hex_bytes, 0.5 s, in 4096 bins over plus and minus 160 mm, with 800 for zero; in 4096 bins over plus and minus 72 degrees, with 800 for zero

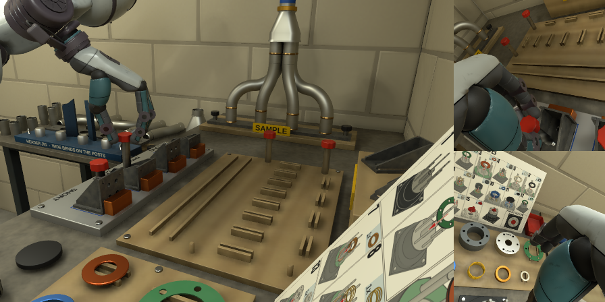R -342 -27 209, 0 100 0, 70 0 -71, 119, tips 21 -14 152, 30 130 154, 6 130 155. L -199 186 623, 0 100 0, -92 0 -39, 19, tips 21 -38 153, 34 -76 155, 9 -78 154. Base. Camera 295, 1 33 94, 100 -2 0

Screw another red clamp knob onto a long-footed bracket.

800800800800800800000800800800800800800800800800803802818800800800F64800800800800800800800800800800800800
